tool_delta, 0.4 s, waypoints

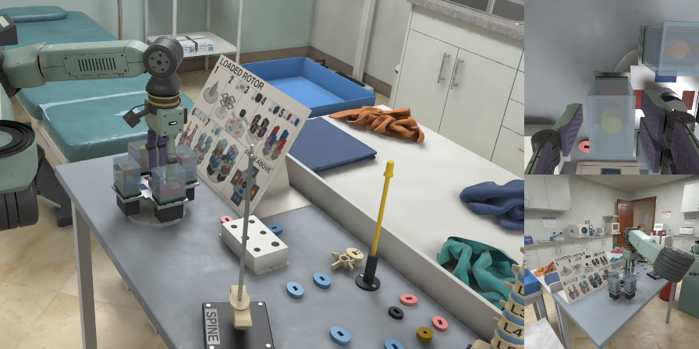R -160 632 1161, 1 100 0, -55 0 84, 53. Base. Camera 788, 4 48 88, 100 -8 0

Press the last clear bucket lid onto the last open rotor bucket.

R500500484501501500500 B500500500
